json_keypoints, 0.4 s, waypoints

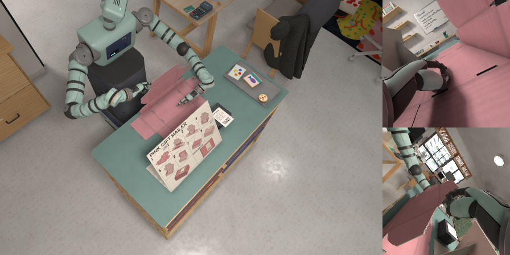R 517 -131 1050, 16 46 -87, 8 88 47, 0, tips 28 66 79, 23 92 102, 4 34 54. L 598 81 806, -28 -38 -88, -14 92 -35, 0, tips 28 -65 79, 24 -93 102, 4 -33 54. Base. Camera 1203 -600 2239, -28 36 -89, 73 68 5
{"right": {"points": [498.6, -185.8, 1154.5, 516.7, -139.4, 1044.8, 518.3, -121.9, 1054.3], "thumb": [27.6, 65.9, 79.1], "index": [23.5, 92.0, 101.8], "middle": [4.2, 33.6, 54.2]}, "left": {"points": [630.8, 127.0, 911.7, 596.1, 90.7, 802.3, 599.0, 72.2, 809.3], "thumb": [27.6, -65.2, 79.4], "index": [24.2, -92.6, 101.8], "middle": [4.4, -33.1, 53.6]}, "base": [0.0, 0.0, 0.000]}

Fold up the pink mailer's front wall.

{"right": {"points": [405.1, -178.8, 1134.2, 411.5, -129.1, 1024.7, 411.9, -111.6, 1034.5], "thumb": [27.3, 66.0, 79.2], "index": [23.7, 92.9, 101.6], "middle": [4.2, 33.6, 54.1]}, "left": {"points": [631.0, 126.1, 905.7, 595.7, 91.2, 796.0, 598.7, 72.6, 802.8], "thumb": [27.6, -65.1, 79.4], "index": [20.3, -82.1, 104.7], "middle": [4.4, -32.7, 55.6]}, "base": [0.0, 0.2, 0.000]}
